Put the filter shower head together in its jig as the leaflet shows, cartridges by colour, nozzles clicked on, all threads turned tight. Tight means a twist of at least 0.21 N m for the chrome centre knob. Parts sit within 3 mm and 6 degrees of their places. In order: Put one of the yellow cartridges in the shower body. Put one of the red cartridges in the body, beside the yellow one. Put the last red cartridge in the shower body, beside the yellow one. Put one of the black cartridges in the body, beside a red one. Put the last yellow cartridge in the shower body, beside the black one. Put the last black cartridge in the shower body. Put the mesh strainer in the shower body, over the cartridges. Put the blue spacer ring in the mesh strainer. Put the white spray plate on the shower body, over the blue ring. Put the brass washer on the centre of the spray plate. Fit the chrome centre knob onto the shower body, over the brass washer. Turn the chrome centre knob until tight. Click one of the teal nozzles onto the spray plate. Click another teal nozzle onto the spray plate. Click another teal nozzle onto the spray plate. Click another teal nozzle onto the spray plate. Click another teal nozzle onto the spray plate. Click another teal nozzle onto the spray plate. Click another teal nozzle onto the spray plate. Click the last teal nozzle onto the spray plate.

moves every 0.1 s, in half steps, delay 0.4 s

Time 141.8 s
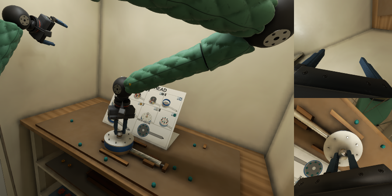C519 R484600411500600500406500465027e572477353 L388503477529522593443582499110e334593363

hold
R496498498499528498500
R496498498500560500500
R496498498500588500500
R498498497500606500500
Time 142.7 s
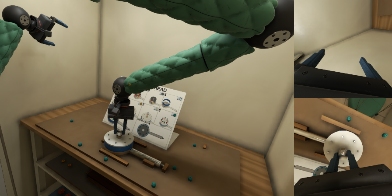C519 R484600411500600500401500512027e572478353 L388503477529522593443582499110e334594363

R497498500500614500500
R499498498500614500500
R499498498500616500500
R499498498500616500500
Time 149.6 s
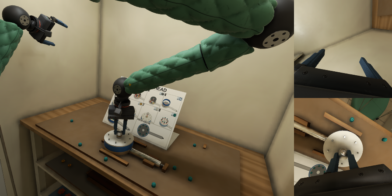C519 R484600411500600500400500495027e572477353 L388503477529522593443582499110e334594363

R499498498499614498500
R499498498500612500500
R498498497500616500500
R498498497499616498500
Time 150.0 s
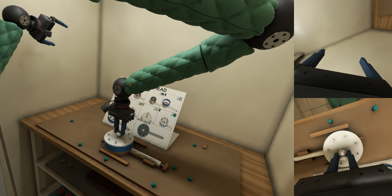C519 R484600411500600500427500569027e572478353 L388503477529522593443582499110e334593363

R498498497500616500500
R498498497500612500500e499500506
R498498497500614500500
R498498497500614500500
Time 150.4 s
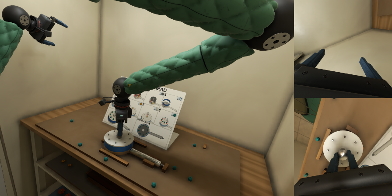C519 R484601411500600500502500600027e572479352 L388503477529522593443582499110e334593363

R498498497500614500500
R498498497500614500500
R498498497500614500500
R498498497500616500500
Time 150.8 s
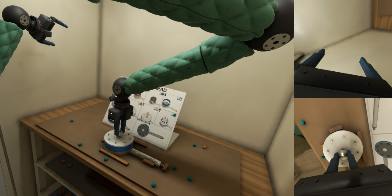C519 R484601412500600500574500567027e572479352 L388503477529522593443582499110e334594363

R498498497500612500500e499500506
R498498497500616500500
R498498497500614500500
R498498497500614500500
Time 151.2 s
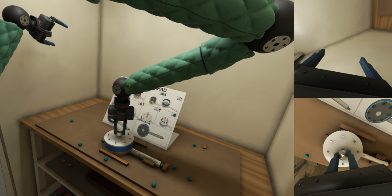C519 R484601412500600500600500490027e572480351 L388503477529522593443582499110e334594363

R498498497500612500500
R498498497500614500500
R498498497500608500500e501500502
R498498497500588500500
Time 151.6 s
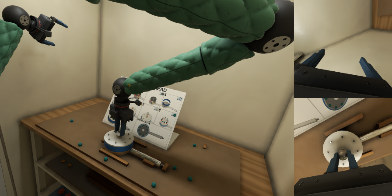C519 R484601411500600500560500420027e572480351 L388503477529522593443582499110e334594363

R498498497500564500500
R498498497500534500500
hold
hold
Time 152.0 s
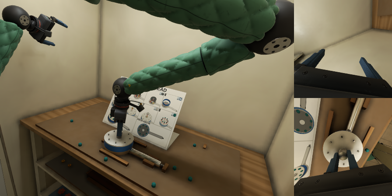C519 R484601411500600500490500401027e572481351 L388503477529522593443582499110e334594363

R498498497500500500510
hold
hold
hold
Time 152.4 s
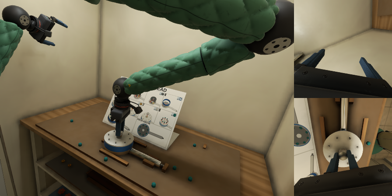C519 R484601411500600500475500403027e572481350 L388503477529522593443582499110e334594363

R497496500500498500500
R497496500500478500500
R497496500502452499500
R498496497502422499500
R498498497500402500500
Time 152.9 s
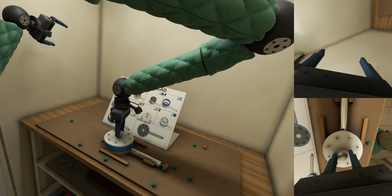C519 R484601411500600500475500403037e572481350 L388503477529522593443582499110e334594363

R499498498500390500500e500494507
R499498498500386500500
R497496500500388500500
R498498497500388500500
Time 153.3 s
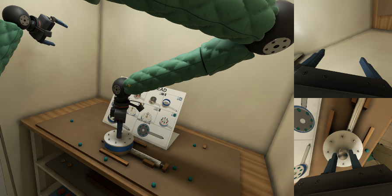C519 R484601411500600500525500403037e572481350 L388503477529522593443582499110e334594363

R498496497500390500500
R498496497500388500500
R498496497500388500500e497496510
R499498498500390500500
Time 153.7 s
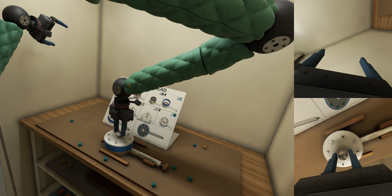C519 R484601412500600500588500453037e572480351 L388503477529522593443582499110e334594363

R498496501500390500500
R499498498500388500500
R498496497500386500500
R498496497500390500500
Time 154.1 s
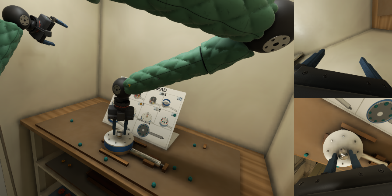C519 R484601411500600500595500532037e572479352 L388503477529522593443582499110e334593363

R499496498500390500500e500494507
R499498498500386500500
R499498498500386500500
R498498497500386500500
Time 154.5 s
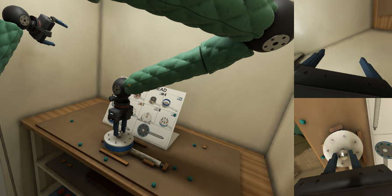C519 R484601411500600500542500591037e572479352 L388503477529522593443582499110e334593363

R498496497500386500500
R498496497500388500500e500494507
R499496498500386500500
R497498500500386500500
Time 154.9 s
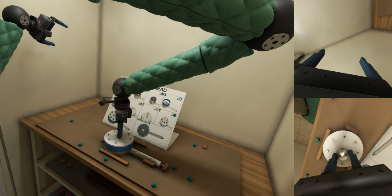C519 R484601411500600500462500592037e572479353 L388503477529522593443582499110e334593363

R498498497500386500500
R498498497500402500500
R499496498500424500500e499494508
R499496498500450500500
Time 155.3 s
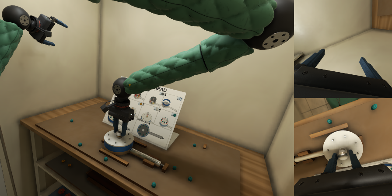C519 R484601412500600500406500535037e572478353 L388503477529522593443582499110e334594363

R499496498500472500483
hold
R498498497
hold
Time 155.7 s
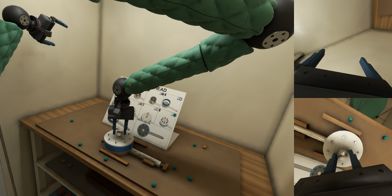C519 R484601412500600500403500476037e572477354 L388503477529522593443582499110e334593363

hold
R498498497500518500500
R498498497500546500500
R498498497500574500490
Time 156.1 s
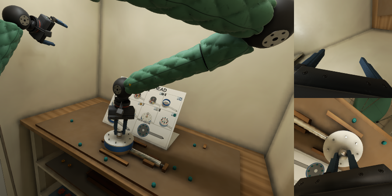C519 R484601411500600500404500474027e572477354 L388503477529522593443582499110e334593363

R498498497500598500500
R498498497500610500500
R498498497500614500500
R498498497500614500500e496502508
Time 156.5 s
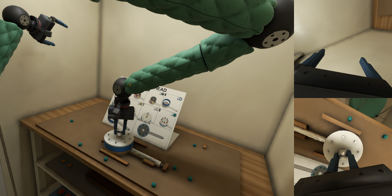C519 R484601411500600500400500503027e572477353 L388503477529522593443582499110e334593363

R498498497500614500500
R498498497500612500500
R498498497500614500500
R498498497500612500500
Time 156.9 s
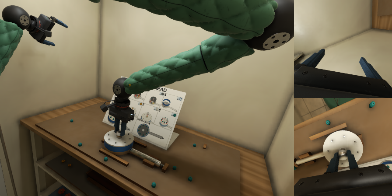C519 R484601411500600500434500575027e572478353 L388503477529522593443582499110e334593363

R498498497500614500500
R498498497500614500500
R498498497500612500500e498502507
R496498498500612500500
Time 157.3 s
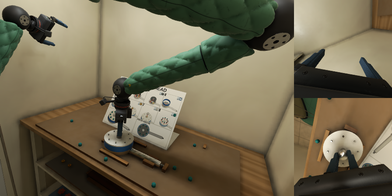C519 R484601411500600500509500600027e572479352 L388503477529522593443582499110e334593363

R496498498500614500500
R496498498500612500500
R498498497500612500500
R498498497500612500500
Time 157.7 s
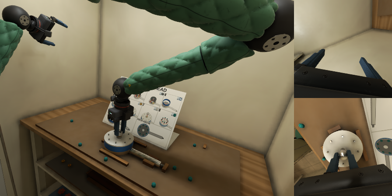C519 R484601411500600500580500560027e572479352 L388503477529522593443582499110e334594363

R498498497500612500500e499500506
R498498497500616500500
R496498498500614500500
R498498497500614500500
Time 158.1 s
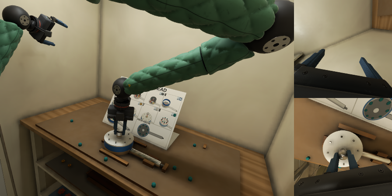C519 R484601411500600500599500484027e572480351 L388503477529522593443582499110e334594363

R498498497500612500500
R498498497500612500500
R498498497500602500500
R498498497500582500500e499498506
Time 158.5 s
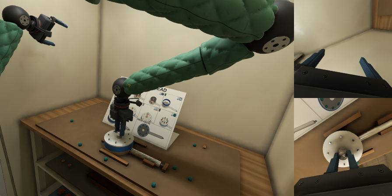C519 R484601411500600500554500416027e572480351 L388503477529522593443582499110e334594363

R498498497502552499500
R498498497502522499500
hold
hold
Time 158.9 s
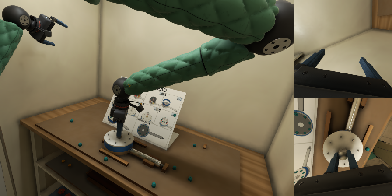C519 R484601411500600500480500402027e572481351 L388503477529522593443582499110e334594363

R498498497500500500510
hold
hold
hold
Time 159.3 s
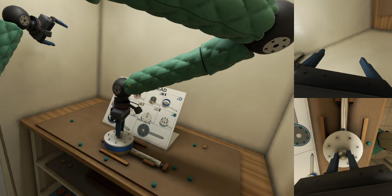C519 R484601411500600500475500403027e572480351 L388503477529522593443582499110e334594363

R497496500502494499500
R497496500500470500500
R499498498500442500500
R499498498500416500500
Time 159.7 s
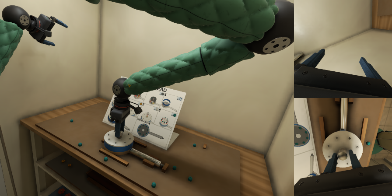C519 R484601411500600500475500403037e572481351 L388503477529522593443582499110e334594363

R499496498500400500500
R499496498500388500500
R498498497500388500500
R498498497500388500500e499496508
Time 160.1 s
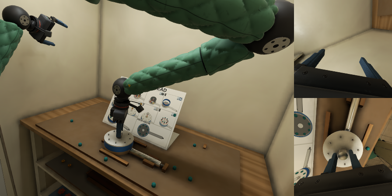C519 R484601411500600500512500401037e572481351 L388503477529522593443582499110e334594363

R497496500500388500500
R497496500501388502500
R498498497500390500500
R500496497500388500500
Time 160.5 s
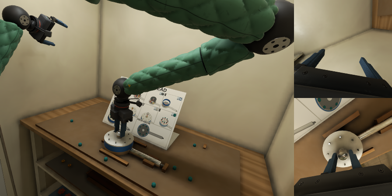C519 R484601411500600500580499441037e572480351 L388503477529522593443582499110e334593363

R499496498500388500500
R499496498500386500500e500494507
R496498498500386500500
R497498500500386500500
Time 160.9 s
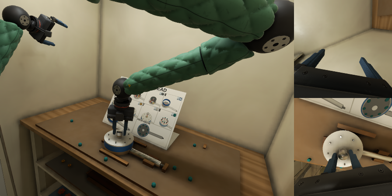C519 R484601411500600500598500517037e572480351 L388503477529522593443582499110e334593363

R498498497500386500500
R498496497500388500500
R498496497500390500500e500494507
R499496498500386500500
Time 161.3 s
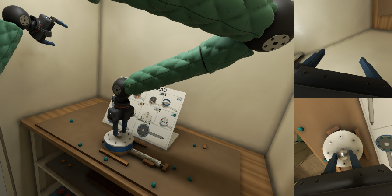C519 R484601412500600500554500584037e572479352 L388503477529522593443582499110e334594363

R499496498500388500500
R498498497500388500500
R499498498500386500500
R499498498500388500500e499496508
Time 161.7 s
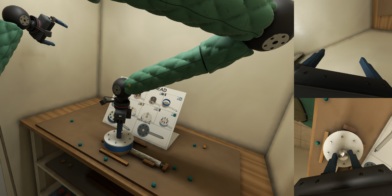C519 R484601412500600500475500597037e572478353 L388503477529522593443582499110e334594363

R499496498500388500500
R498496497500390500500
R498498497500408500500
R498498497500428500500
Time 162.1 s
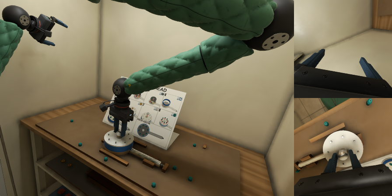C519 R484601411500600500413500549037e572478353 L388503477529522593443582499110e334594363

R498498497500456500500
R498498497500478500483
hold
hold
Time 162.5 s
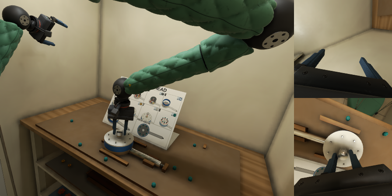C519 R484601411500600500401500483037e572478353 L388503477529522593443582499110e334594363

hold
R499496498500502500500
R499496498500526500500
R499496498502556499490e497496510
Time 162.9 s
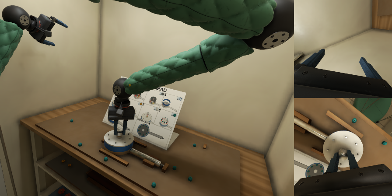C519 R484601411500600500404500474027e572478353 L388503477529522593443582499110e334594363

R499496498502582499500
R499496498500602500500
R499496498500610500500
R499496498500612500500
R499496498500614500500
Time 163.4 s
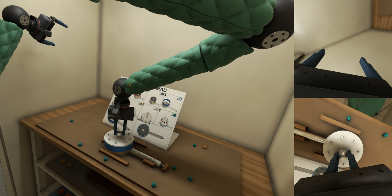C519 R484601411500600500402500519027e572477354 L388503477529522593443582499110e334593363

R498496497500612500500
R498496497500614500500
R499496498500612500500e498500507
R498496497500614500500
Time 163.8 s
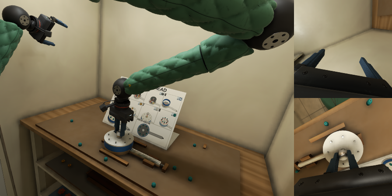C519 R484601411500600500438500578027e572478353 L388503477529522593443582499110e334593363

R499496498500614500500
R498496497500614500500
R498496497500612500500
R498496497500616500500
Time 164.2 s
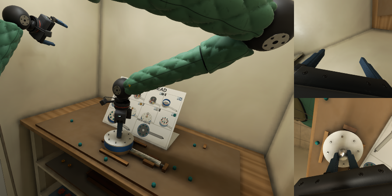C519 R484601412500600500515500599027e572479353 L388503477529522593443582499110e334594363

R498496497500616500500
R498496497500614500500e500500503
R498496497500612500500
R498496497500612500500
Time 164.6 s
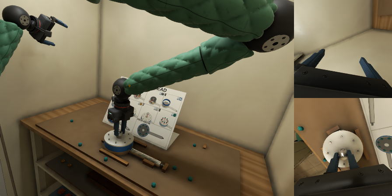C519 R484601412500600500583500556027e572480352 L388503477529522593443582499110e334594363

R498496497500614500500
R498496497500614500500
R498496497500614500500e500500503
R498496497500612500500
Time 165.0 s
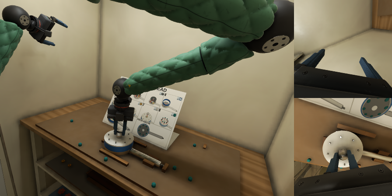C519 R484601411500600500597500477027e572480351 L388503477529522593443582499110e334593363

R498496497500614500500
R498496497500610500500
R498496497500596500500
R496496498500572500500
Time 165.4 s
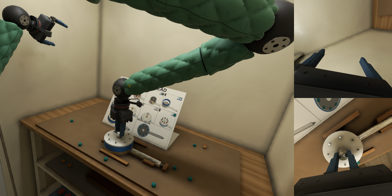C519 R484601411500600500549500413027e572480351 L388503477529522593443582499110e334593363

R497496500500544500500
hold
hold
R499496498500500500510
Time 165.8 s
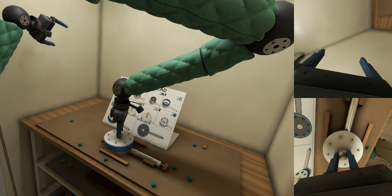C519 R484601411500600500483500401027e572481350 L388503477529522593443582499110e333593363

R498496497500500500509
hold
hold
R499498498500498500500
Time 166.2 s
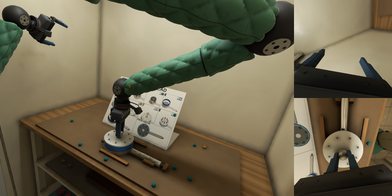C519 R484601411500600500475500403035e572481350 L388503477529522593443582499110e333593363

R499498498502478499500
R496496498502450499500e499496511
R496496498500420500500
R497496500500398500500
